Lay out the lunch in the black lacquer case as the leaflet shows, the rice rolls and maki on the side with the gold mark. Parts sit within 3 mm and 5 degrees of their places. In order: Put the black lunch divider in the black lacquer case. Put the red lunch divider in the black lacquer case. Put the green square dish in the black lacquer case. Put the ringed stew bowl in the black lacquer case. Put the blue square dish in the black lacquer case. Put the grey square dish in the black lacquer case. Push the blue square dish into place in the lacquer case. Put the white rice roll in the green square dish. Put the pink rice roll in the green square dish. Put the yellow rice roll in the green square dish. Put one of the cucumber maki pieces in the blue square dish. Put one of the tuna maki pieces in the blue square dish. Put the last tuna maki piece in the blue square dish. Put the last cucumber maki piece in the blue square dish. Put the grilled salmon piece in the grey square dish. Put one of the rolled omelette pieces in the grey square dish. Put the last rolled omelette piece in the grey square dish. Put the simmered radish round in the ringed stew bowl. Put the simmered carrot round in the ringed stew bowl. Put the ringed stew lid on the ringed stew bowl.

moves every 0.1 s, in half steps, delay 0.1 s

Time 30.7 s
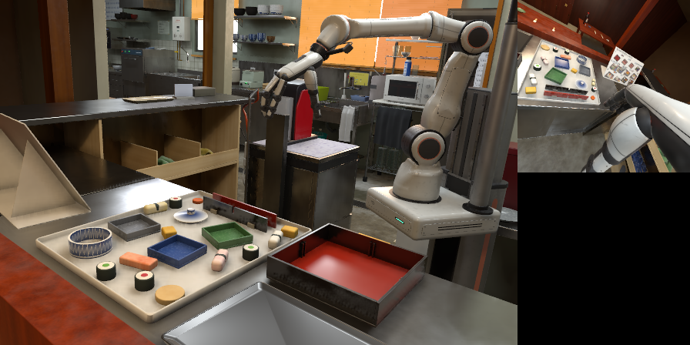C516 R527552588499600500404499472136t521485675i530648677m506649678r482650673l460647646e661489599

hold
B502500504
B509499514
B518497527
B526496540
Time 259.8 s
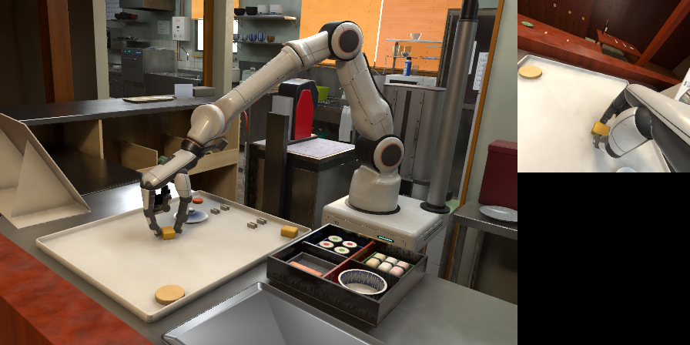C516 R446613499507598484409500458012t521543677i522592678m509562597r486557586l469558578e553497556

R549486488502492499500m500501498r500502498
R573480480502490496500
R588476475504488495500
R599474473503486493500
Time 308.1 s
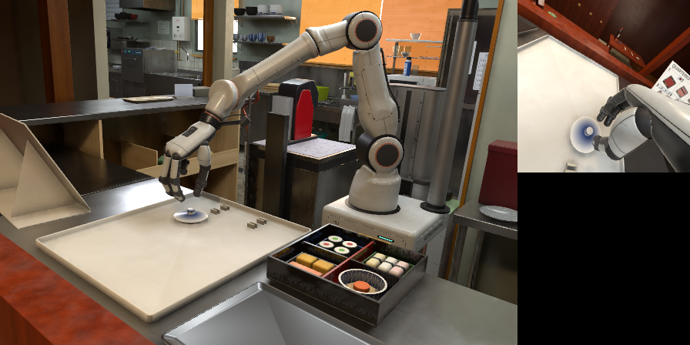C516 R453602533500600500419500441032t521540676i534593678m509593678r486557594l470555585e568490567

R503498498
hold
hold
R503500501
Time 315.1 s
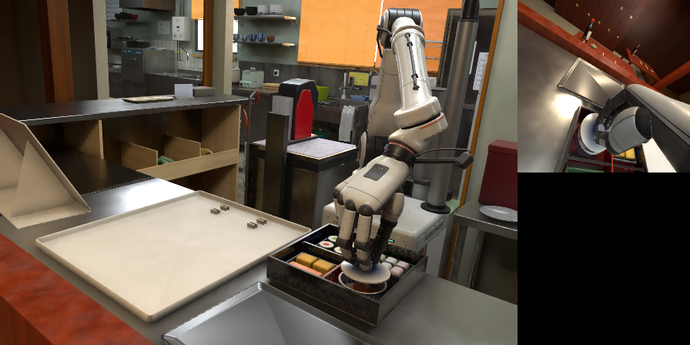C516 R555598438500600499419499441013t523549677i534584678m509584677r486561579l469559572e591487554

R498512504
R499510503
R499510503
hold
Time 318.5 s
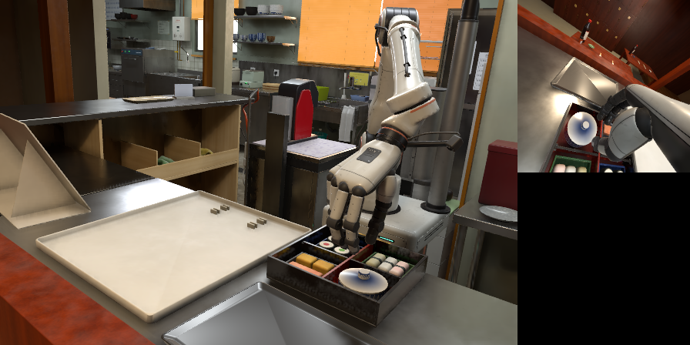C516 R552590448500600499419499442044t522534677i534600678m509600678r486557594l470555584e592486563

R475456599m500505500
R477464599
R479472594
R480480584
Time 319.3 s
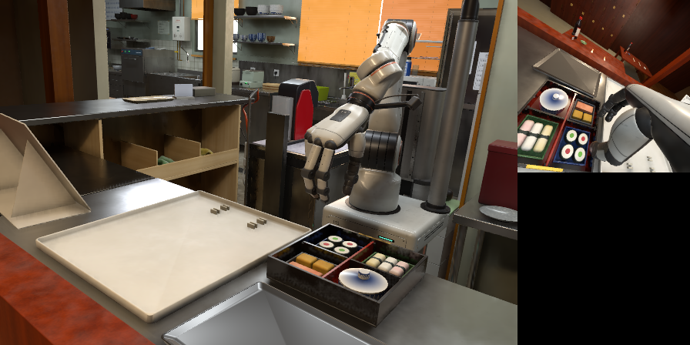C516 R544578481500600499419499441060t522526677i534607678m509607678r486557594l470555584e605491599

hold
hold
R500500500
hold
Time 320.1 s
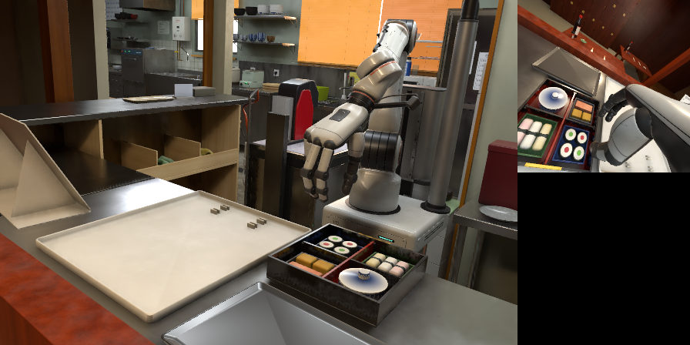C516 R544578481500600500419500441060t522526677i534607678m509607678r486557594l470555584e605491599

hold
R498500501
hold
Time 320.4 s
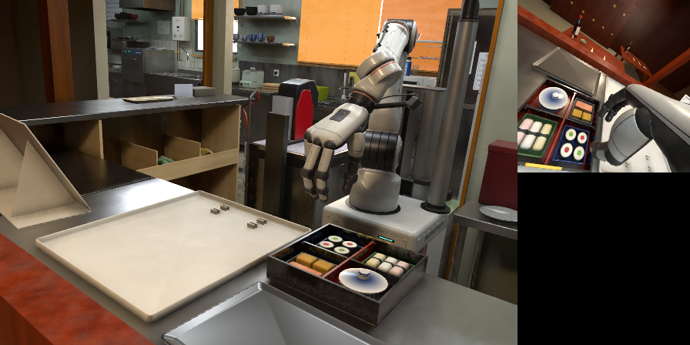C516 R544578481500600500419500441060t522526677i534607678m509607678r486557594l470555584e605491599

hold
hold
hold
hold
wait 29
done
